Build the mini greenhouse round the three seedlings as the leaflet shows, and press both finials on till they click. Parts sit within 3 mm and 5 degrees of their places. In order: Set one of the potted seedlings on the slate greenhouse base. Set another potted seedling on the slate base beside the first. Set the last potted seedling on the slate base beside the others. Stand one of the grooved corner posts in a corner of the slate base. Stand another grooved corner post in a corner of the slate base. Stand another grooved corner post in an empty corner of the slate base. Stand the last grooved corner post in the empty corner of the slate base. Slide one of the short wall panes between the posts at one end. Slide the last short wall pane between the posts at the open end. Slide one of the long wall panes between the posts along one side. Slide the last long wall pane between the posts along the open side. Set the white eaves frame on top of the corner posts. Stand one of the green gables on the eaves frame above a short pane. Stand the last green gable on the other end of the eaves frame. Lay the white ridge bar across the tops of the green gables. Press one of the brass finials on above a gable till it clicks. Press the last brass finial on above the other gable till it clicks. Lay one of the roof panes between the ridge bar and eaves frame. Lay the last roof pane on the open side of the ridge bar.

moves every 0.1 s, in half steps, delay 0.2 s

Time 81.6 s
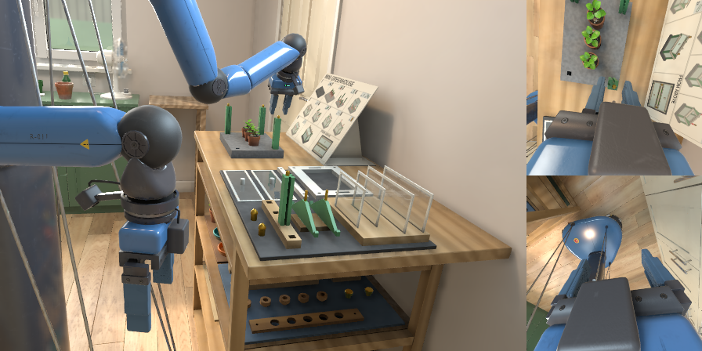C519 R470590366500600500495500400094e392531380 L517557584489591540597500525034e469532509

L502488443500518500500
L502496425502524501500
L503498409503528500500
L504498402503530500500
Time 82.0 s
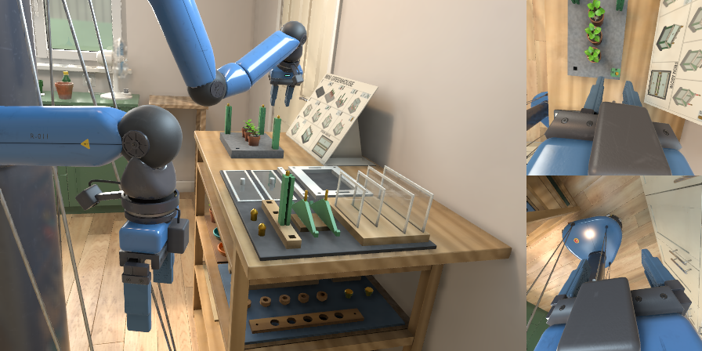C519 R470590366500600500495500400094e392531380 L517552574494591541599500514037e465536502

L503498399502532501500
L505498398502532501500
L505500398500532500500
L505500398500534500500
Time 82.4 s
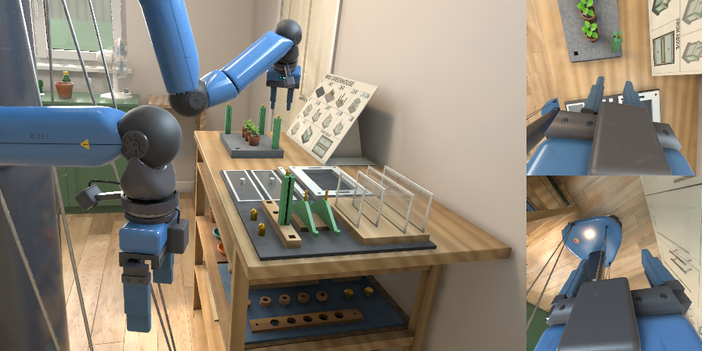C519 R470590366500600500495500400094e392531380 L517552552504590544600500490037e455540489

L505500398501532498500
L506502396501532498500
L505502395501532498500
L505502395500532500500
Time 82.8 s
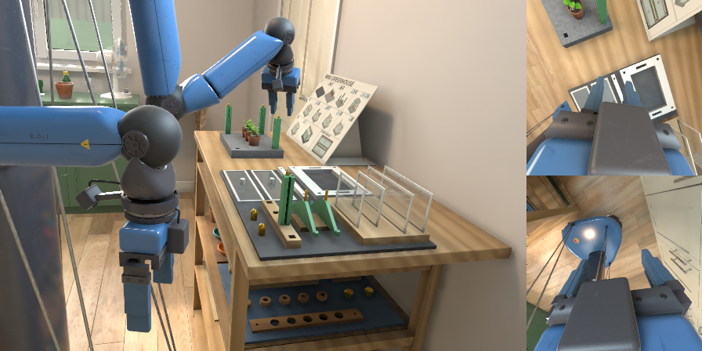C519 R470590366500600500495500400094e392531380 L518551529515589543594500466037e444542482

L506504396500532500500
L507506395501534498500
L507508395501534498500
L505508395498532499500
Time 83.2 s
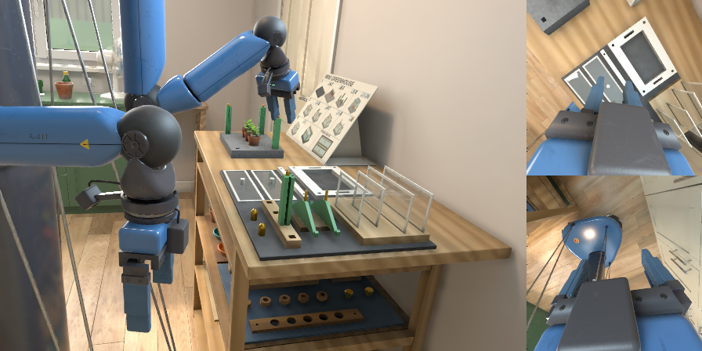C519 R470590366500600500495500400094e392531380 L518552506526588539583501444037e434542480

L505510395498532499500
L506512393500534500500
L506512393500534497500
L506512393500532497500
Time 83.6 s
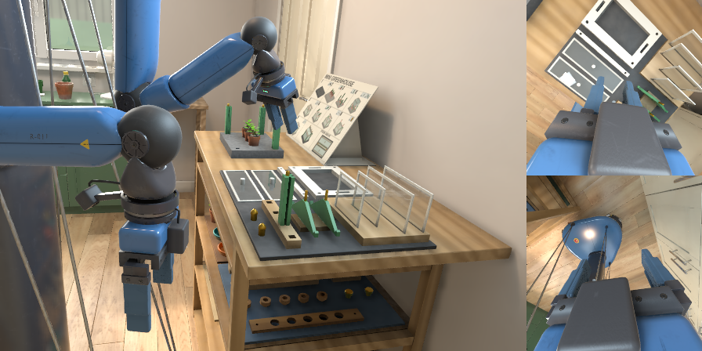C519 R470590366500600500495500400094e392531380 L518554483535588532566501425037e431542483

L504512392498532499500
L506512391498532499500
L505514395498532499500
L505512406500528500500
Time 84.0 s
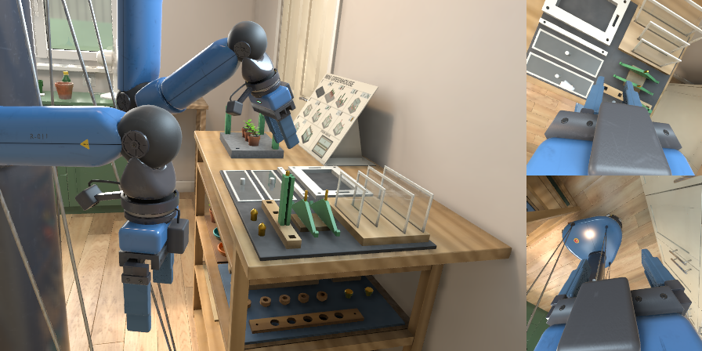C519 R470590366500600500495500400094e392531380 L518556460544587523546500411037e434542484

L504512423500524500500
L504514447498516499500
L501514469498510499500
L501508487
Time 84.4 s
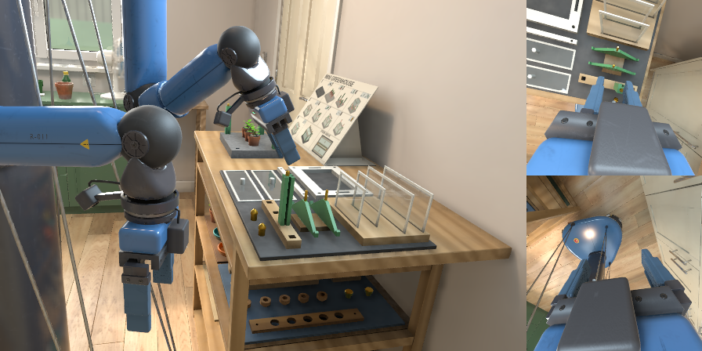C519 R470590366500600500495500400094e392531380 L519559442548586515528501404037e437542482

L500502497
hold
hold
hold
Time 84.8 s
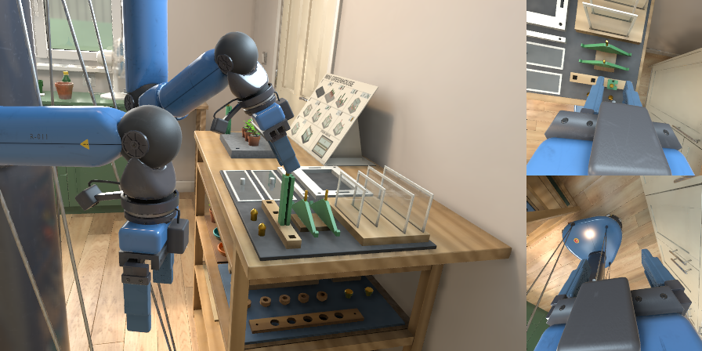C519 R470590366500600500495500400094e392531380 L519560439549586513525500403037e438542482

hold
L500500500
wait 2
L503510503
L507524504499500502500
L510538504
L513548503
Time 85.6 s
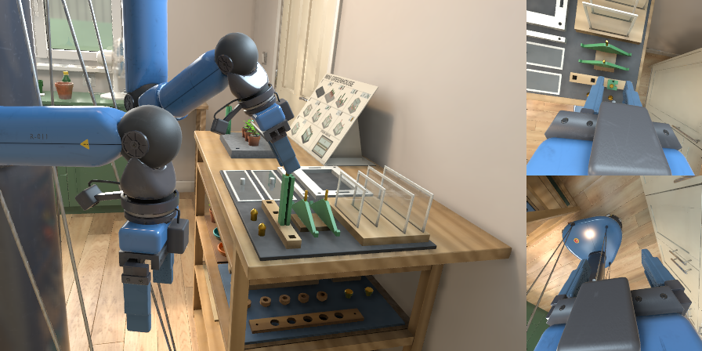C519 R470590366500600500495500400094e392531380 L519562439549586513525500403037e437542482

L514552505
L513550503
L510540504
L506528502
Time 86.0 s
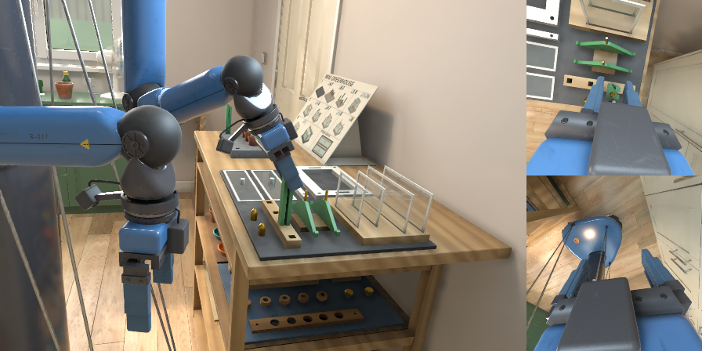C519 R470590366500600500495500400094e392531380 L522573440548587513525500403037e436542483

L502516501
hold
hold
L500498500500500500463
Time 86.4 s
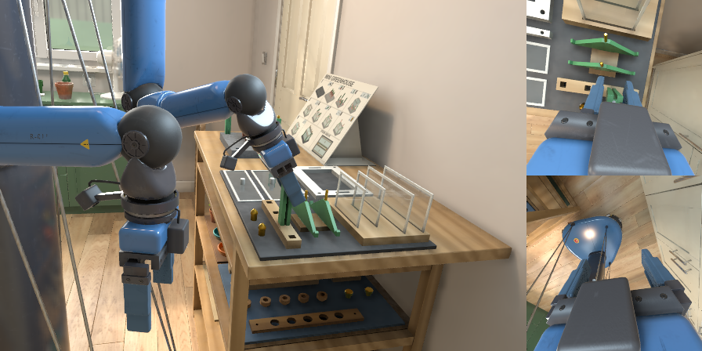C519 R470590366500600500495500400094e392531380 L523578440548587512525500403037e435542483

hold
hold
hold
hold
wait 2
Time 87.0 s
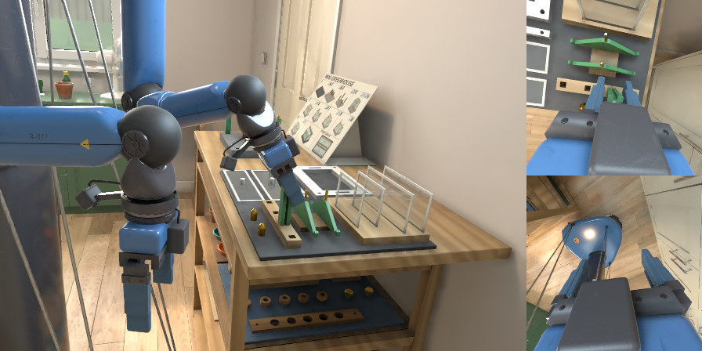C519 R470590366500600500495500400094e392531380 L523578440548587512525500403024e435542483

hold
L500488500
L500474500
L500460500
L500450503500498500500
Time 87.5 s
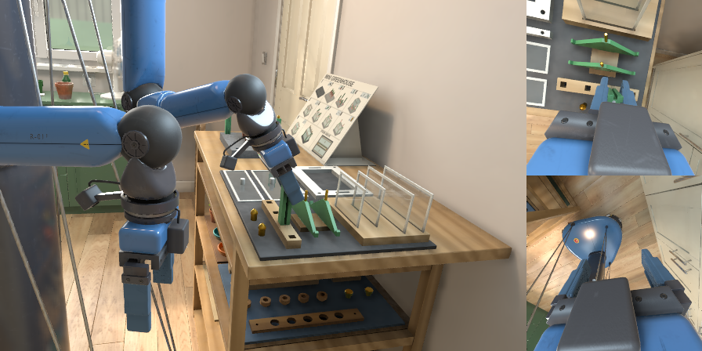C519 R470590366500600500495500400094e392531380 L523576440548587512525500403024e436542483

L498448511500496500500
L493454523500492500500
L488472540500486500500
L485486559500480500500
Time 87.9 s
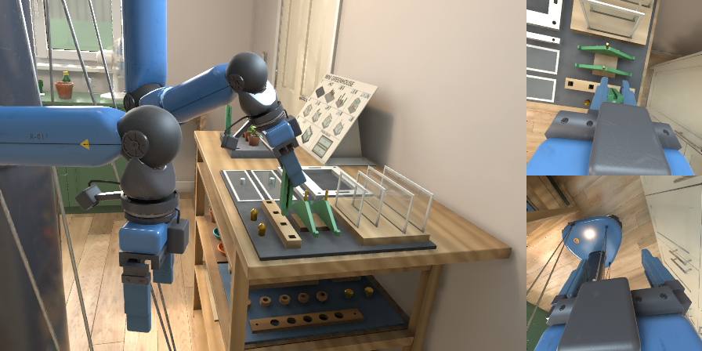C519 R470590366500600500495500400094e392531380 L523566442548587513527500404024e437542482

L478492579501476498500
L472494592503470500500
L471492600502468501500
L471492602500468500500
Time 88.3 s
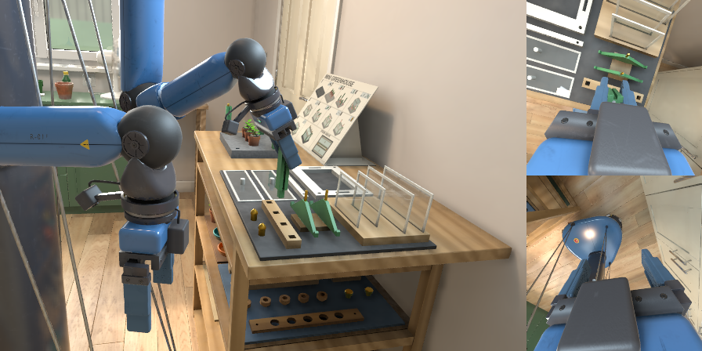C519 R470590366500600500495500400094e392531380 L519563457545587521542500409024e430541486

L471494602501466498500
L471494602503466500500
L471492602502466501500
L468494603500466500500
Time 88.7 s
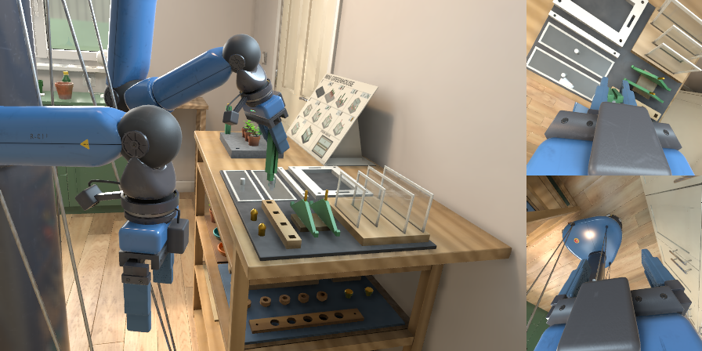C519 R470590366500600500495500400094e392531380 L513561479539587531563499423024e421540486

L470494601501466498500
L470496601503468500500
L471496602503468500500
L470498604502466501500
